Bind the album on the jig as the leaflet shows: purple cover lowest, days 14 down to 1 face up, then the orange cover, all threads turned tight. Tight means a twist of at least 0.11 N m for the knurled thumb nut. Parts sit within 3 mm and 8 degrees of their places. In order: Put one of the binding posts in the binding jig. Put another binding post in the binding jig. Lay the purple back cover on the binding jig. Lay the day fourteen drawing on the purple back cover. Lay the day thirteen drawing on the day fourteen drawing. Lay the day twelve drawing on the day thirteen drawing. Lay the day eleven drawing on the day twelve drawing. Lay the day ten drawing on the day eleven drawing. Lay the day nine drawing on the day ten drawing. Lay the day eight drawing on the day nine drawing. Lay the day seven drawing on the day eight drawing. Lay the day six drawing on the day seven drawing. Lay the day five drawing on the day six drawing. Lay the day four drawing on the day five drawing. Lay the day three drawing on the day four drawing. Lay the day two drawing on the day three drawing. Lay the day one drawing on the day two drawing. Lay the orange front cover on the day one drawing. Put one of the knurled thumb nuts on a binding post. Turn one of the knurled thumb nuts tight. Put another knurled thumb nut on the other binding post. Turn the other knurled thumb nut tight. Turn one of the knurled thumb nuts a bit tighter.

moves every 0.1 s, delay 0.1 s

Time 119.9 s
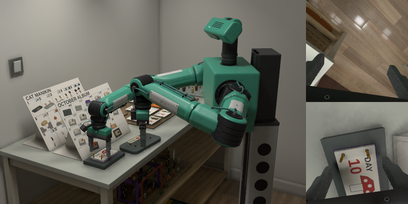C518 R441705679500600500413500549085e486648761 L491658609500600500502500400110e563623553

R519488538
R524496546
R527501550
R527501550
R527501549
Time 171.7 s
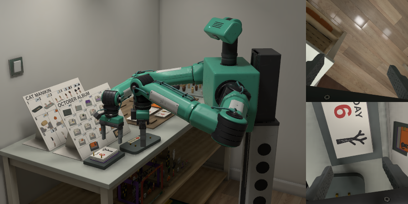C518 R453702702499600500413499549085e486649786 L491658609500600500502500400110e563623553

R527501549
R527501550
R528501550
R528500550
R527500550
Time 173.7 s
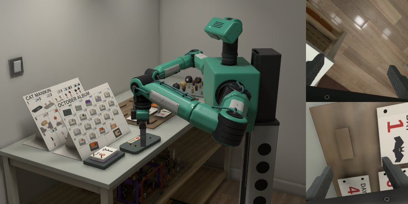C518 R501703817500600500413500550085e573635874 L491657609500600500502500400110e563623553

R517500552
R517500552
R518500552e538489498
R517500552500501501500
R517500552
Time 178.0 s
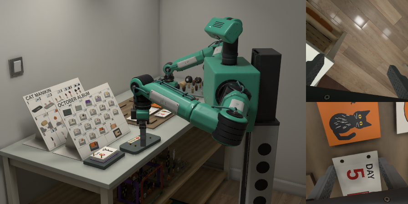C518 R528712897500600500413500550073e610622871 L491657609500600500502500400110e563623553

R499472491
R495470481
R490480467
R486492456
R484498451e492504503
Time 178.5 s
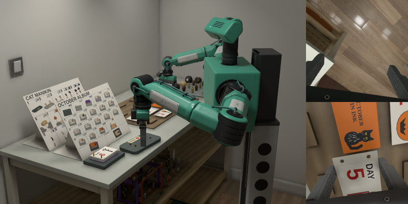C518 R523701884500600500413500550073e611620870 L491657609500600500502500400110e563623553

R484499450e488507504
R484499450
R485499449
R484499449
R484499449
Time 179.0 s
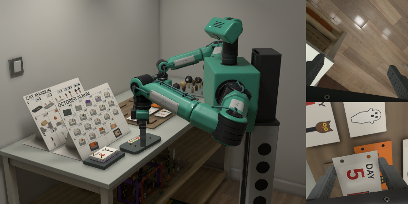C518 R514701856500600500413500550073e602623873 L491657609500600500502500400110e563623553

R484499450
R484499449
R484499450
R485499450
R485499449
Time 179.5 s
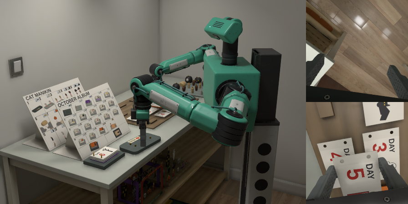C518 R505701828500600500413500550073e583630875 L491657609500600500502500400110e563623553

R484500450
R484500450
R484499449e448517491
R484498449e446514487
R484499450
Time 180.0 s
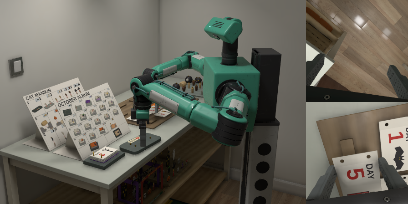C518 R496701802500600500413500550073e561639872 L491657609500600500502500400110e563623553

R484500450
R484499450
R484499450
R483499450e450511467
R482499451e452506464
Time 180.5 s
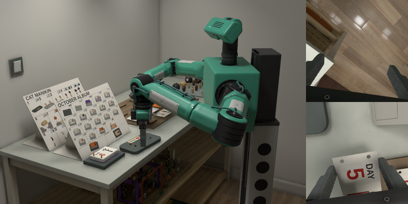C518 R487701774500600500413500550073e532647859 L491658609500600500502500400110e563623553

R481499451e456506463
R481499451499499500500
R480498452
R479498453
R479499453
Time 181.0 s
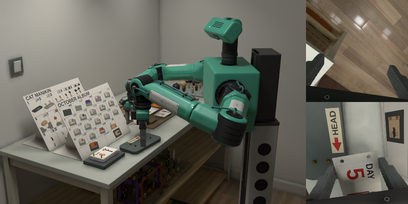C518 R476701747501600500413501549073e508651837 L491658609500600500502500400110e563623553

R478499453
R477499454
R477499454
R476499454
R476499455
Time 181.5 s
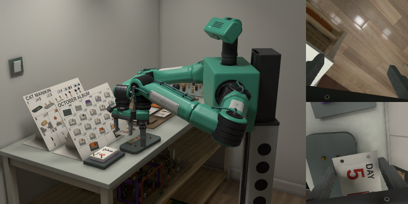C518 R461701718501600500413500549073e491652806 L491658609500600500502500400110e563623553

R476499455
R476499455
R476499455
R476499456
R478499458
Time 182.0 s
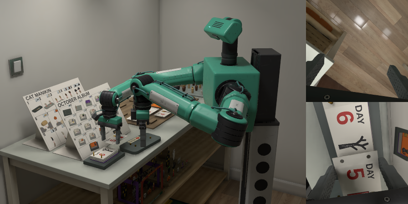C518 R449701694501600500413501549073e486650783 L491658609500600500502500400110e563623553

R482499466
R486498475
R490498485
R495499493
R498499498
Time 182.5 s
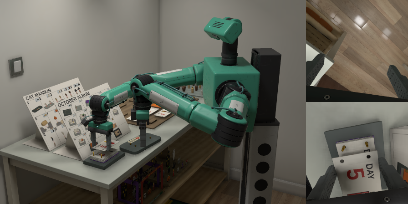C518 R441701679500600500413500549073e486647761 L491658609500600500502500400110e563623553

hold
R501499501
hold
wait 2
R501499503
hold
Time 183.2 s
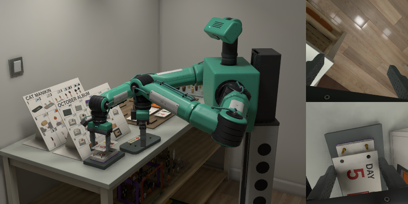C518 R440701679500600500413500549073e486647760 L491658609500600500502500400110e563623553

R502499502
hold
hold
R501499501
R500500499
R498503495
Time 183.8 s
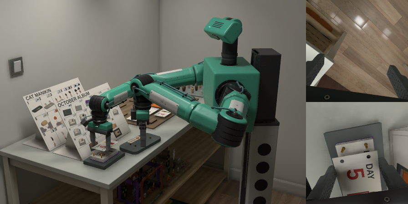C518 R440702679500600500413500549073e486647761 L491658609500600500502500400110e563623553

R497505494
R498505497
R500505500
R501505501
R501506501
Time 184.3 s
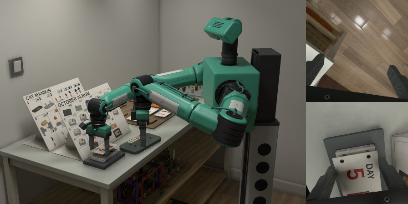C518 R439705677500600500413500549073e487649757 L491658609500600500502500400110e563623553

R501507501
R501507501
R501506501
R501505501
hold
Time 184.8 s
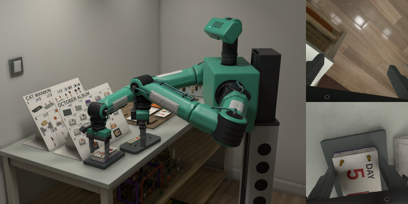C518 R439709677500600500413500549073e487651757 L491658609500600500502500400110e563623553

hold
hold
R501498501500500500510
R501498501500500500509
hold
hold
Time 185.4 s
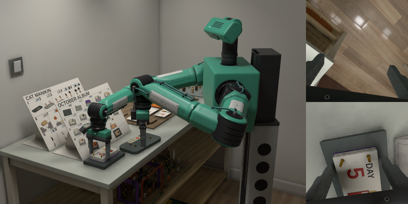C518 R439709677500600500413500549082e487650757 L491658609500600500502500400110e563623553

R502495502
R502485503
R506480510500500500503
R514483524
R520489538
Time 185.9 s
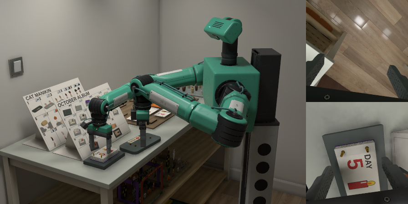C518 R442703681500600500413500549085e485648764 L491658609500600500502500400110e563623553

R523495546
R525499549
R526501549
R526501548
R527501549
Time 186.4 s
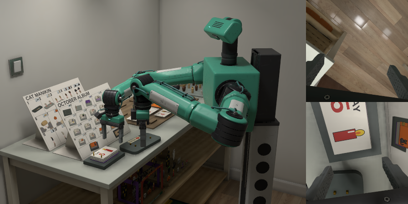C518 R454702705499600500413500549085e486650789 L491658609500600500502500400110e563623553

R527501550
R526501550
R526501549
R526501549
R526501549
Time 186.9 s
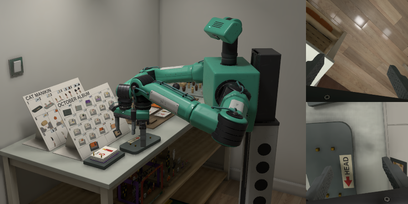C518 R469702734500600500413500549085e498651823 L491658609500600500502500400110e563623553

R526501549500501500500
R526501550
R525501550
R525501549
R525501549
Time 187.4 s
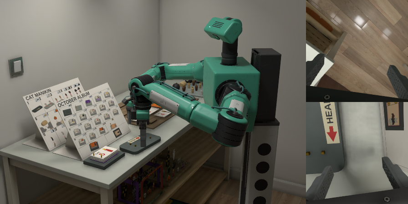C518 R482703761499600500413500550085e517650848 L491658609500600500502500400110e563623553

R525501549
R525501549
R524500548
R525500549
R525501549
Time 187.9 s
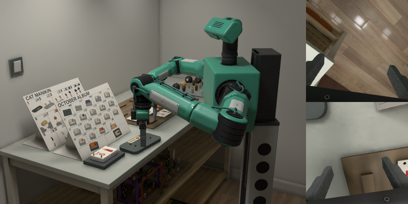C518 R496703788500600499413500550085e546644867 L491658609500600500502500400110e563623553

R524501549
R524500548
R524500547
R522501543
R517500534
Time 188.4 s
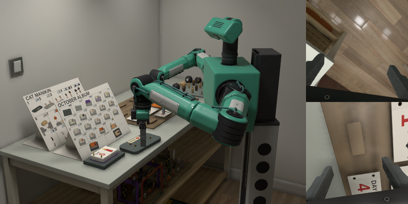C518 R507704812500600499413500550085e572635874 L491657609500600500502500400110e563623553

R512500524
R508500515
R504499508
hold
R501499500
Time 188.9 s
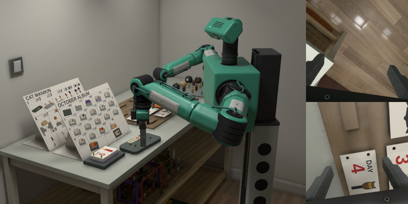C518 R512704822500600499413500550085e586629875 L491657609500600500502500400110e563623553

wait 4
R501500499
R501500498
hold
hold
hold
R502506504
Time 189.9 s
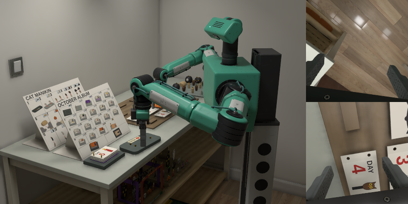C518 R512704821500600500413500550085e586629875 L491657609500600500502500400110e563623553

R503512507
R503514508
R503513506
R503511504
R502510502
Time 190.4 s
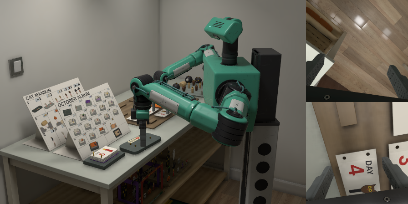C518 R513711824500600499413501550085e587629875 L491657609500600500502500400110e563623553

R501508501
R500505500
R500502500
R501500500
hold
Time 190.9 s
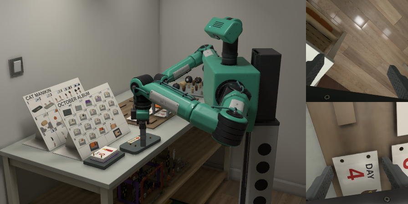C518 R513714825500600499413500550085e586629875 L491657609500600500502500400110e563623553

R501499500501500500485
hold
hold
hold
R501494499
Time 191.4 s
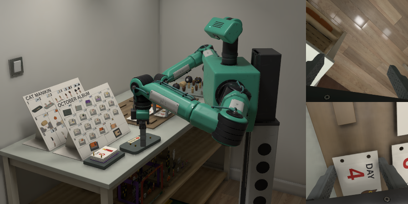C518 R513714825500600500413500550073e585629875 L491657609500600500502500400110e563623553

R501485499500500500496
R499476496
R496470489
R490474477
R483486465
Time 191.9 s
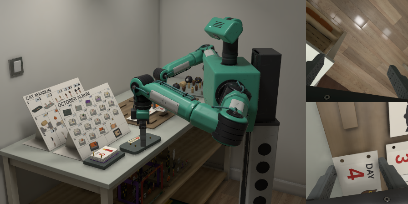C518 R512703821500600500413500550073e586629875 L491657609500600500502500400110e563623553

R478496457
R477499453e441522492
R478499453e440517487
R477499453499500501500
R477499453
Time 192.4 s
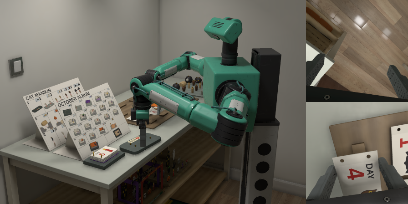C518 R499701797500600501413500550073e558639871 L491658609500600500502500400110e563623553

R478499453
R478499453
R478499453
R477499453
R477499454
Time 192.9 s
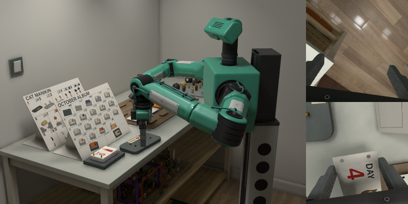C518 R486701770500600500413500550073e528648857 L491658609500600500502500400110e563623553

R478499454
R478499454
R478499454500499500500
R478499454e468502457
R478499454e471499456
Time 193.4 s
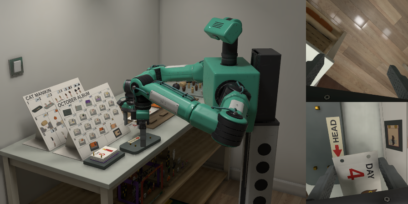C518 R472702742501600501413500549073e502652829 L491658609500600500502500400110e563623553

R478499454
R477499455
R477498455
R478498455
R478499455
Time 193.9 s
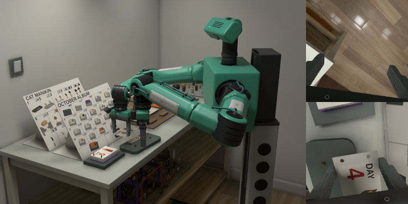C518 R460701718501600501413500549073e491652808 L491658609500600500502500400110e563623553

R477499455
R477499454
R477499455499500501500
R477499456
R480499461
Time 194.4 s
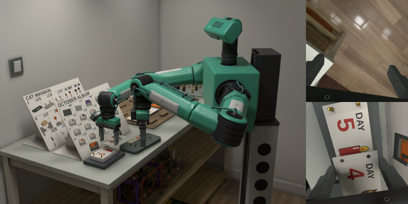C518 R446702689501600500413501549073e485649774 L491658609500600500502500400110e563623553

R485499470
R489498481
R493498489
R497499495
hold
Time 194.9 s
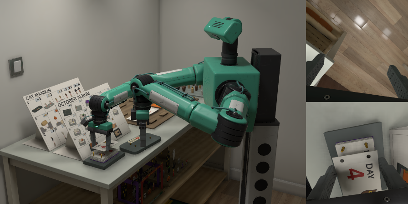C518 R440701679500600500413500549073e486647760 L491658609500600500502500400110e563623553

hold
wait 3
R501499502
R501499503
hold
R502498501
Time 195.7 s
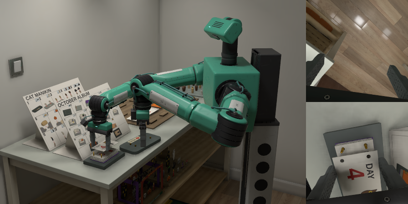C518 R440702679500600500413500549073e486647761 L491658609500600500502500400110e563623553

hold
R501499500
R499502497
R497504494
R498505495
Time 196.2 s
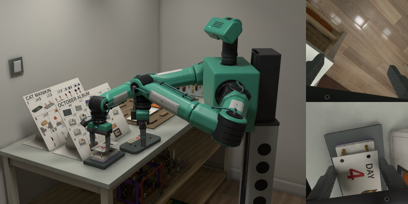C518 R440703677500600500413500549073e486647758 L491658609500600500502500400110e563623553

R500505499
R501505501
R501505501
R501506501
R501507501
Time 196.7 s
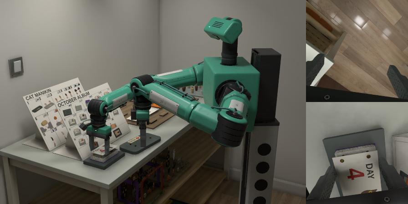C518 R439706677500600500413500549073e487649757 L491658609500600500502500400110e563623553

R501507501
R501505501
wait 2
R501499501
hold
R501499501500499500510
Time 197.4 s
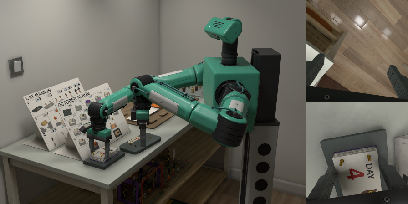C518 R439709677500600500413500549073e487650757 L491658609500600500502500400110e563623553

R501499501500499500509
hold
hold
R501497501
R502489502
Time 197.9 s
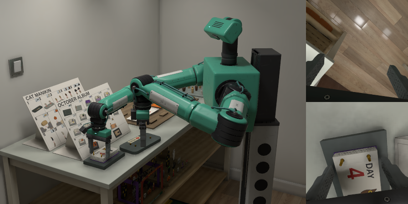C518 R439709677500600500413500549082e487650757 L491658609500600500502500400110e563623553

R504481505500500500503
R511482518
R519487532
R524494542
R527499546
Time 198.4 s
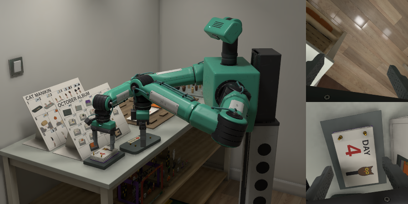C518 R446702689500600500413500549085e485649774 L491658609500600500502500400110e563623553

R528500546
R528500546
R529501546e511509550
R529501547500501499500
R528501547
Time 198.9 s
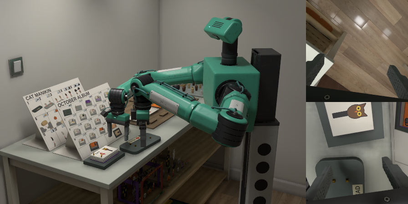C518 R460702711500600500413500549085e488652797 L491658609500600500502500400110e563623553

R528501547
R527501546
R527501547
R526501548
R524501549
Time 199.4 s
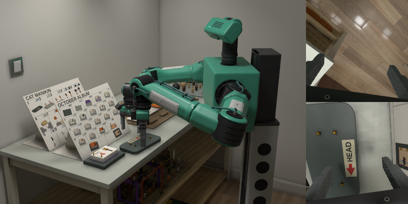C518 R474702737500600500413500549085e499653824 L491658609500600500502500400110e563623553

R521501550
R519501550501500500500
R517501551
R515501552
R512501552
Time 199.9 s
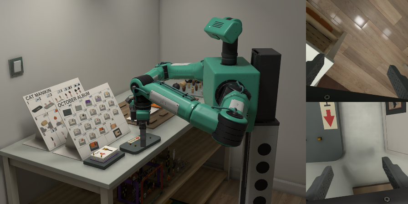C518 R485703767500600500413500549085e523650852 L491658609500600500502500400110e563623553

R510501552
R508500552
R506500552500501500500
R504500553
R504500553
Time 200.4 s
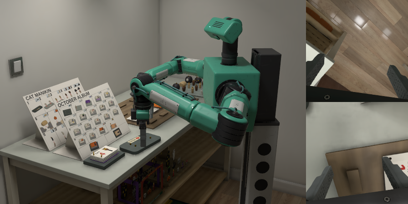C518 R489704793500600500413500550085e543645865 L491658609500600500502500400110e563623553

R504500553
R503500552
R503501552
R504500549
R503500540
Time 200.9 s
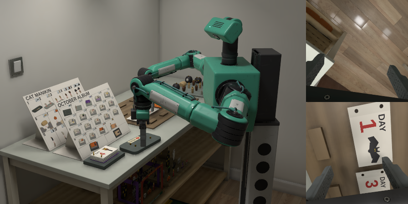C518 R490704825500600500413500550085e568636874 L491657609500600500502500400110e563623553

R503500530
R502499519
R501499510
R500499504
hold
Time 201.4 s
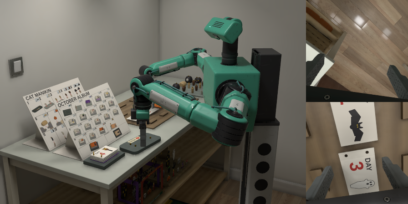C518 R491704834500600500413500550085e574634874 L491657609500600500502500400110e563623553

hold
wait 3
R501500498
hold
hold
hold
